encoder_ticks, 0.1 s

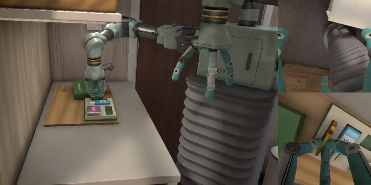R joints 74 100 -85 115 -122 102 118, 261 -538 55, -10 0 -100, 69 72 -7, 4, tips 0 -14 146, 7 5 145, -5 4 146. L joints 115 16 -88 93 -106 120 -53, 451 26 294, 0 0 -100, 0 -100 0, 142, tips 0 82 147, 71 -41 147, -71 -41 147. Torso joints 359. Base. Camera 1067 247 488, -78 -53 -34, -58 81 6
2891,3183,1084,3361,656,3209,3394,4,0,-14,146,7,5,145,-5,4,146,3355,2235,1043,3104,836,3413,1449,142,0,82,147,71,-41,147,-71,-41,147,359,0,0,2048

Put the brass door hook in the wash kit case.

2886,3180,1073,3357,659,3190,3402,0,0,-5,142,-1,0,140,4,-2,139,3355,2235,1043,3104,836,3413,1449,142,0,82,147,71,-41,147,-71,-41,147,359,0,0,2048
